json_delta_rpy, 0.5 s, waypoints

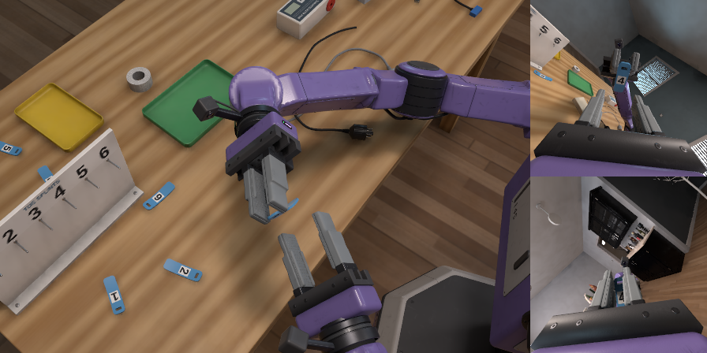R 509 208 1105, -39 91 18, 62 40 -68, 19. L 458 206 1059, 60 -80 8, -62 -40 67, 48. Base. Camera 412 506 1669, 17 -51 -85, -95 -31 0

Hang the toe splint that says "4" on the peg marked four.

{"right": {"position": {"x": 0.1, "y": -0.2, "z": -0.1}, "grip": 0.00}, "left": {"position": {"x": 24.1, "y": -30.7, "z": 2.3}}}
